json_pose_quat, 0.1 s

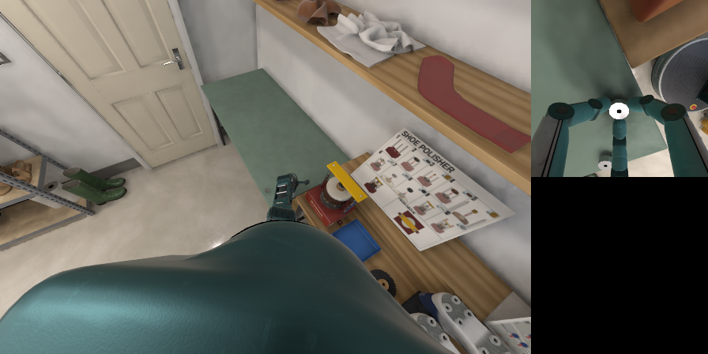R 551 22 20, 0 0 -100, -97 23 0, 26, tips 0 -22 152, 18 10 153, -18 10 152. Camera 96 19 929, 49 14 -86, 27 -96 0
{"arm": {"position": [0.551, 0.022, 0.020], "rotation": [0.001, 0.620, -0.785, -0.001], "gripper": 0.026, "thumb": [0.000, -0.022, 0.152], "index": [0.018, 0.010, 0.153], "middle": [-0.018, 0.010, 0.152]}}

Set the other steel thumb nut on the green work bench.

{"arm": {"position": [0.550, 0.021, 0.058], "rotation": [0.001, 0.606, -0.795, -0.001], "gripper": 0.038, "thumb": [0.000, -0.030, 0.152], "index": [0.026, 0.015, 0.153], "middle": [-0.026, 0.014, 0.152]}}
